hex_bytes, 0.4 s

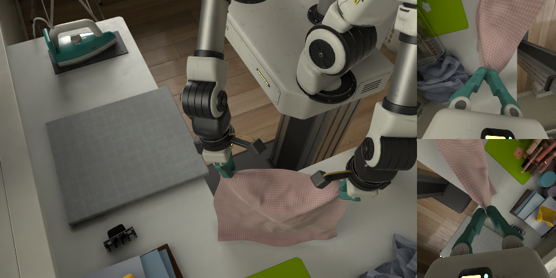R 45 690 402, 26 95 -16, -27 -9 -96, 2. L 280 689 352, -2 99 14, 9 -13 99, 0. Camera 956, 1 82 57, 100 -1 0

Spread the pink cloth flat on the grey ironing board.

4E57C94E673D6BD98CEB0BBE7885FC89276EA03FFF
